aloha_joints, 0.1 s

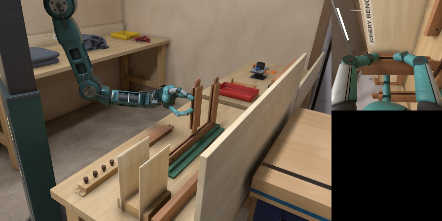R joints 26 7 74 -130 -74 -32, 430 -374 991, 37 -93 1, 45 17 -88, 51, tips 0 -28 149, 23 13 150, -41 24 153. Torso joints 701. Base. Camera -242 -1106 1422, 54 73 -43, 81 -58 3
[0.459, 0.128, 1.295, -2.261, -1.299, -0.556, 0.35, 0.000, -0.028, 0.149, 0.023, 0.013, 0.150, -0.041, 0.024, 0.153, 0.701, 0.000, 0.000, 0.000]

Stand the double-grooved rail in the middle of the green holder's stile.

[0.464, 0.121, 1.294, -2.256, -1.287, -0.547, 0.25, 0.000, -0.023, 0.148, 0.012, 0.007, 0.145, -0.017, 0.009, 0.146, 0.701, 0.000, 0.000, 0.000]
